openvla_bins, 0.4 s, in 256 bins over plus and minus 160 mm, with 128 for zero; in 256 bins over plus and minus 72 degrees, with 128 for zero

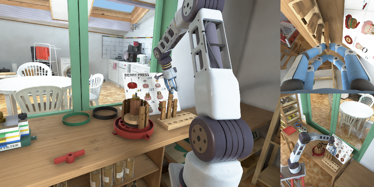R 209 -20 996, 34 86 37, -27 -29 92, 4, tips 19 -9 146, 18 11 147, -18 6 145, -18 -5 146. Camera 437, 7 -96 -28

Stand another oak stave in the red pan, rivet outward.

49 132 90 125 177 142 0 128 128 128 128 128 128 128 128 128 128 128 128
